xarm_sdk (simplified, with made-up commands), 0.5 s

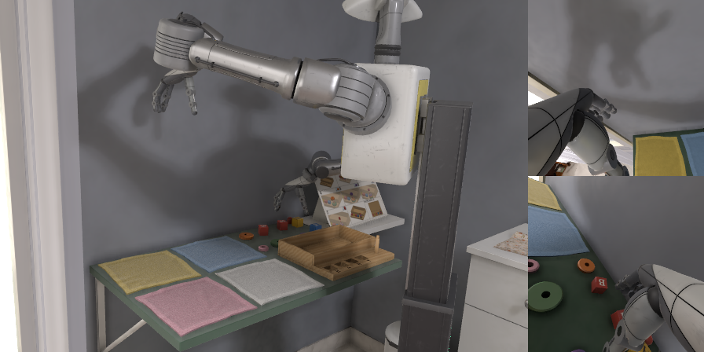R 469 -526 108, -1 1 -100, 100 5 -1, 104, tips 9 -10 133, 25 112 135, 7 113 135, -11 113 131. L 675 -17 528, 0 0 -100, -100 0 0, 104, tips 9 10 133, 25 -112 135, 6 -113 135, -11 -113 131. Base. Camera -166 1285 669, 38 -90 -22, -92 -39 4
right.set_servo_cartesian([468.7, -526.5, 108.1, -179.7, -0.3, 92.8])
right.set_gripper_position(850)
right.move_thumb(8.8, -10.0, 133.1)
right.move_index(24.9, 112.2, 134.9)
right.move_middle(6.5, 112.7, 135.3)
right.move_ring(-11.4, 113.1, 131.3)
left.set_servo_cartesian([675.0, -17.0, 528.2, 179.9, 0.2, -90.0])
left.set_gripper_position(850)
left.move_thumb(8.8, 9.9, 133.1)
left.move_index(24.9, -112.4, 134.9)
left.move_middle(6.5, -112.6, 135.3)
left.move_ring(-11.4, -113.2, 131.3)
base.move(0.0, 0.0, 0.0)

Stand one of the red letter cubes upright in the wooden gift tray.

right.set_servo_cartesian([527.2, -506.8, 109.1, -179.7, -0.1, 95.2])
left.set_servo_cartesian([675.3, -17.0, 528.1, 179.9, 0.1, -90.0])
base.move(-35.3, 1.4, -2.1)
